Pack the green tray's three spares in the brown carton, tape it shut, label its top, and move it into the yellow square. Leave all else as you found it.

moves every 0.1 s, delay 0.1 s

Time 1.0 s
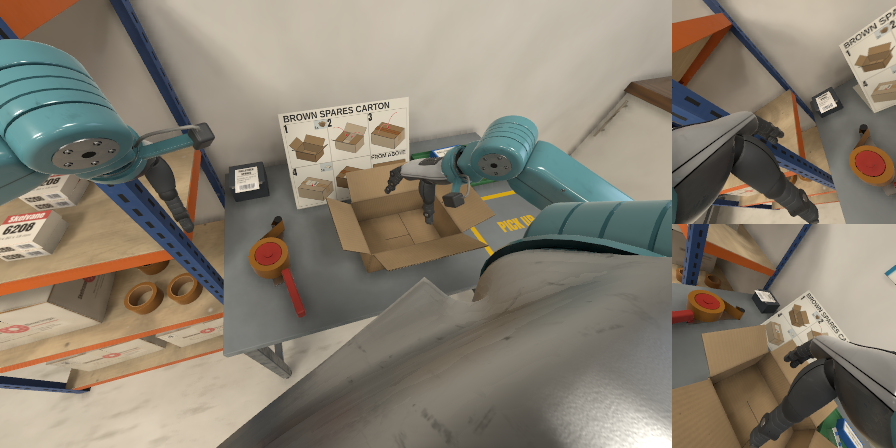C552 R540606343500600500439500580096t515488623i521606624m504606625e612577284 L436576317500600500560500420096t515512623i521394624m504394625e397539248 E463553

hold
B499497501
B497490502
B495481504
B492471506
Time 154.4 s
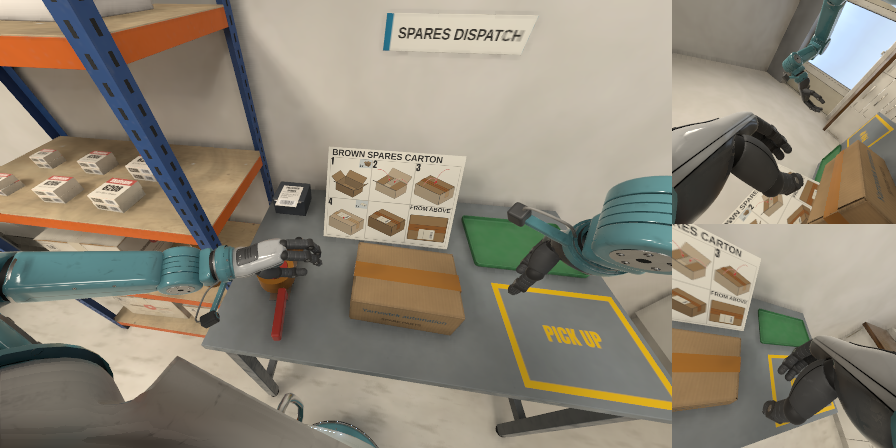C546 R578595306483599496573515566044t515517624i521576625m504576625e622535243 L483606325572563530437577488030t515476624i521432625m504431625e376563281 E522546

L478501543499481499500t500493499i500504500m500503500
L478500543499480499500t499504501i500496501m500498501
L477500543499480499500
L478502542499480499500t500505501m500498500
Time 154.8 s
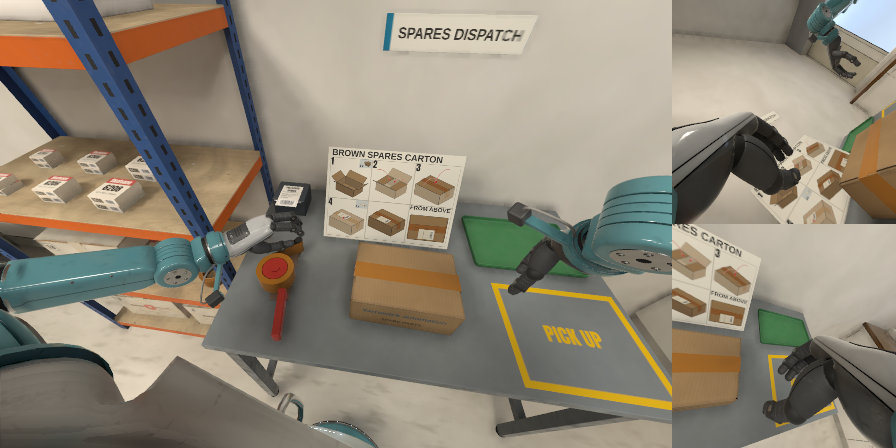C546 R578595306483599496573515566044t515517624i521576625m504576625e622535243 L474606344562563547444577470025t515472624i521433625m504432625e377572274 E522546

L479505542498480499500
L482509541498481499500
L484514540499481499500
L487520538499480499500
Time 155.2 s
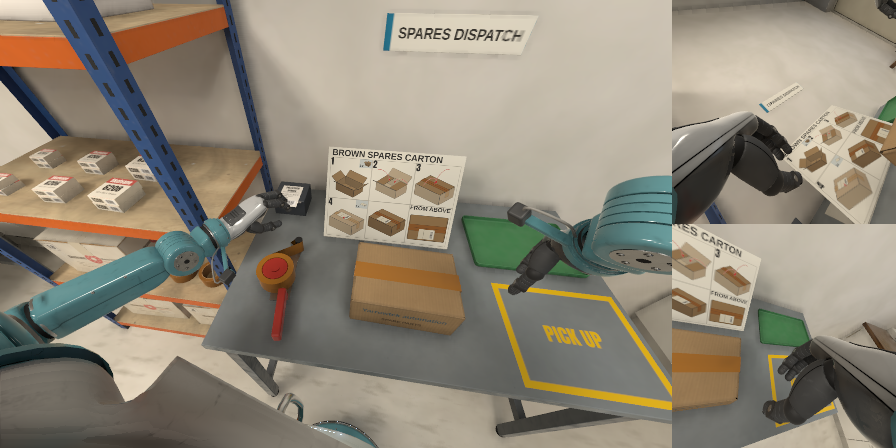C546 R578595306484599496573515566044t515517624i521576625m504576625e622535243 L464610364545564562458577452030t515475624i521431626m504431625e389594265 E522546

L489525536499480500500
L491530535498480500500
L493534534498480499500
L495536534499481499500
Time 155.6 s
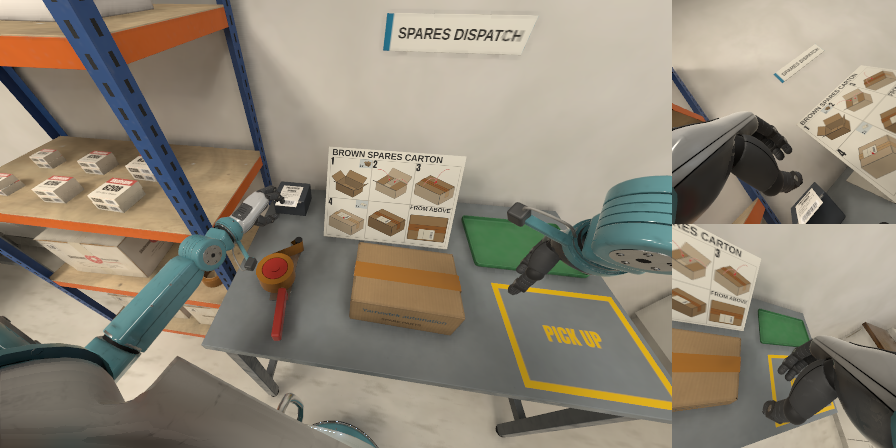C546 R578595306484599496573515566044t515517624i521576625m504576625e622535243 L458620378529565570472576441030t515475624i521431626m504431625e416613263 E522546

L496536534499481499500
L496536535498481499500
L497536535498482500500
L501537535499487500500
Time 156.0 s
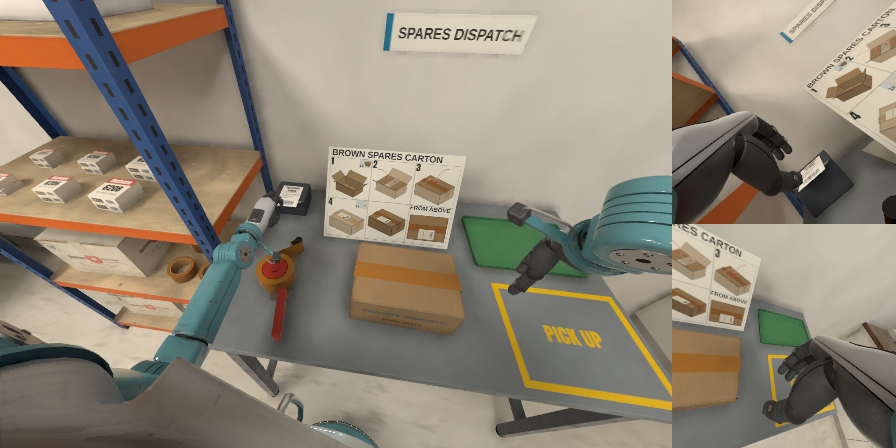C546 R578595306484599496573515566044t515517624i521576625m504576625e622535243 L454638394508567574493575434030t515475624i521431626m504431625e439617272 E522546

L504536533500493500500
L502522521
L501507508
hold
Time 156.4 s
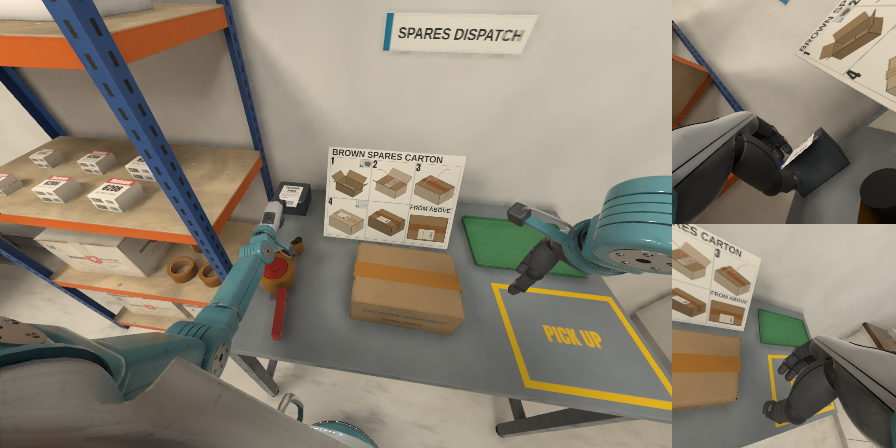C546 R578595306484599496573515566044t515517624i521576625m504576625e622535243 L454648403504567574497575433030t515475624i521431626m504431625e441613283 E522546

hold
hold
hold
L502499508
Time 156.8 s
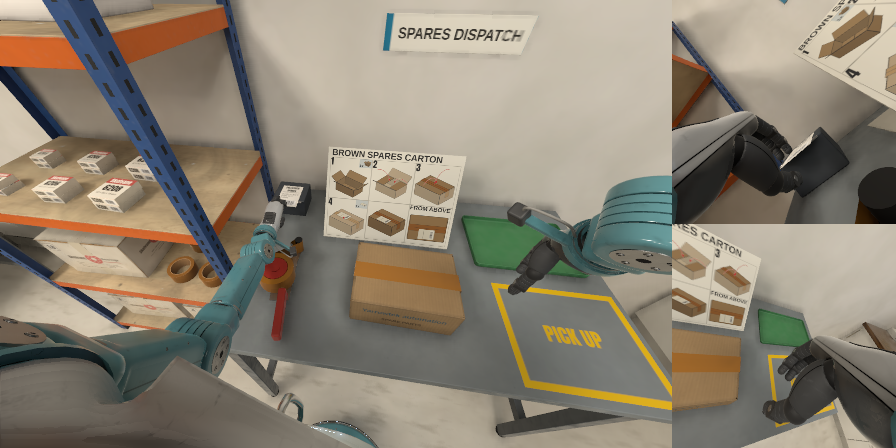C546 R578595306484599496573515566044t515517624i521576625m504576625e622535243 L454648403504567574497574433030t515475624i521431626m504431625e442613283 E522546

L502499517
L502500521
L501500520
L502499520
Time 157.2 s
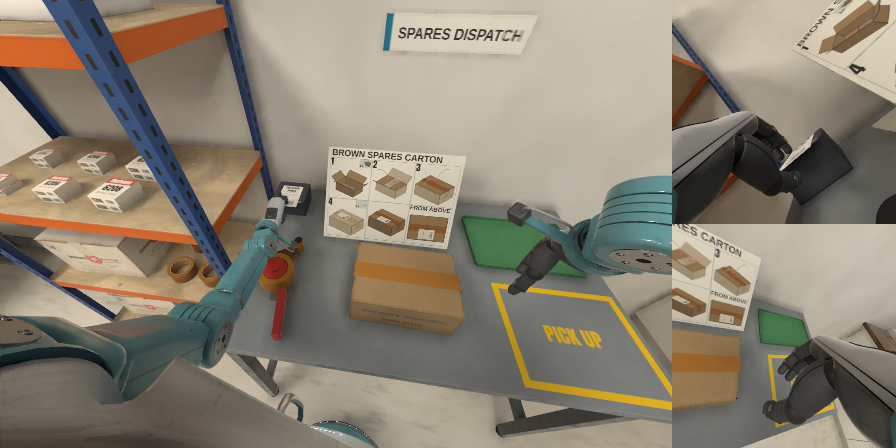C546 R578595306484599496573515566044t515517624i521576625m504576625e622535243 L455648410504567574497575433030t515475624i521431626m504431625e442608293 E522546

L502498519
L501499512
hold
hold
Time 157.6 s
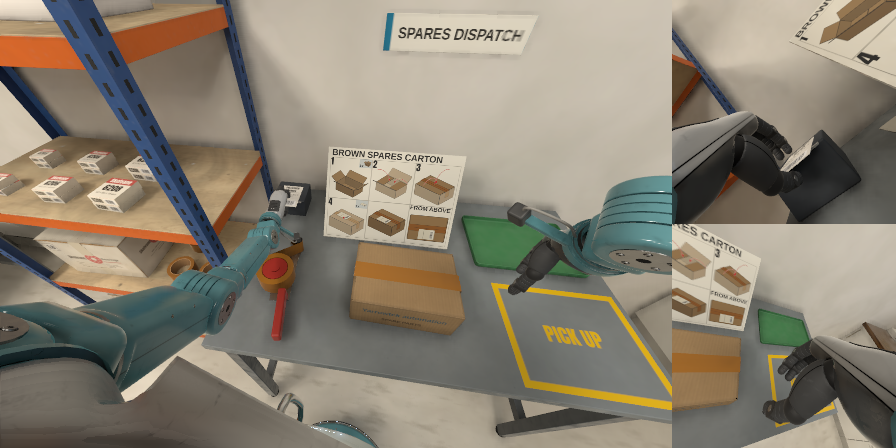C546 R578595306484599496573515566044t515517624i521576625m504576625e622535243 L456648416504567575497575433030t515475624i521431626m504431625e442603301 E522546

Lt500496500i500504500m500502500
Lt500494500i500506500m500505500
Lt500494500i500506500
Lt500495500i500506500m500505500
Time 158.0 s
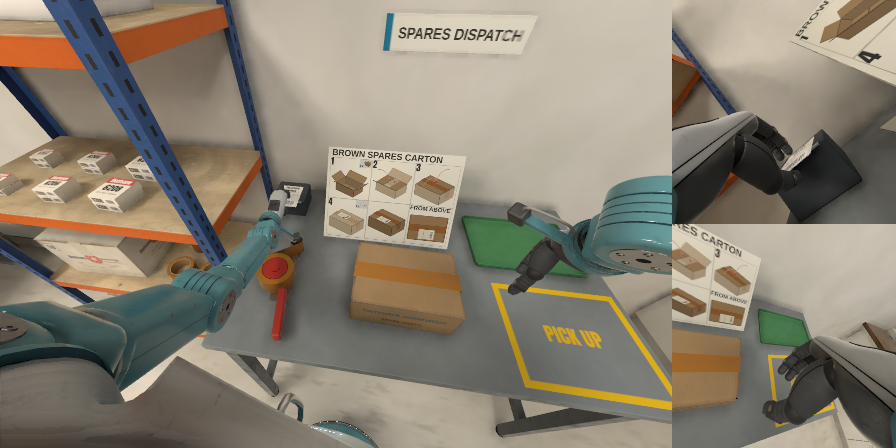C546 R578595306484599496573515566044t515517624i521576625m504576625e622535243 L456648416504567574497575433020t515470625i521437626m504435625e442603300 E522546

Lt500496500i500506500m500505500
Lt500496500i500506500m500505500
Lt500495500i500507500m500505500
Lt500495500i500507500m500505500
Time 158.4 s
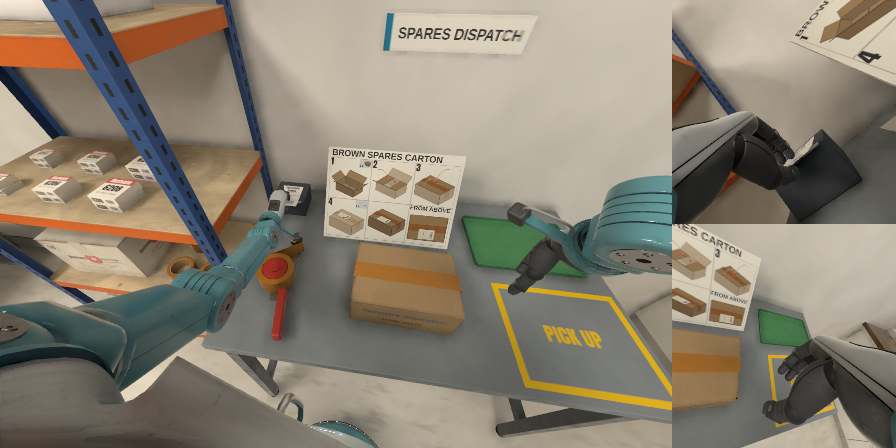C546 R578595306484599496573515566044t515517624i521576625m504576625e622535243 L456648416504567574497575433010t515466625i521443626m504440625e442603300 E522546

Lt500495500i500506499m500505500
Lt500494500i500502499m500505500
Lt500499500m500505500
Lt500495498i499506498m500501499
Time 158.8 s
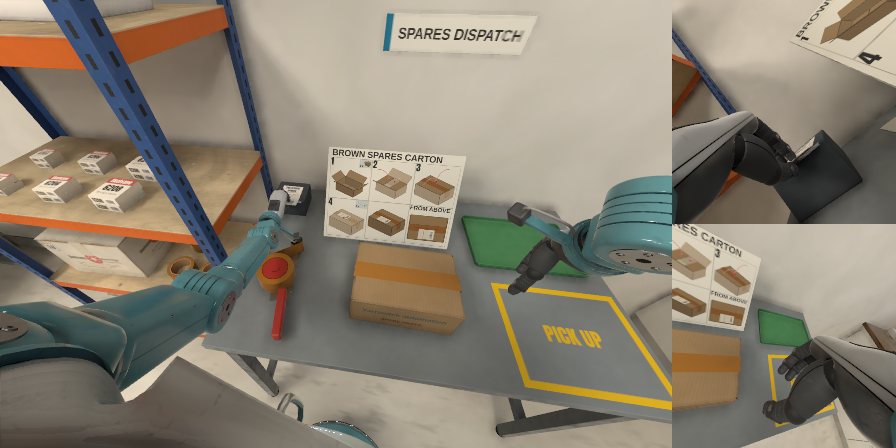C546 R578595306484599496573515566044t515517624i521576625m504576625e622535243 L456647416504566575497575434004t515463625i522445626m504445626e442603300 E522546

Lt501487496i499511497m500503498
Lt502480493i498515495m500505497
Lt502480492i498516493m500506497
Lt502483493i498517493m500507497
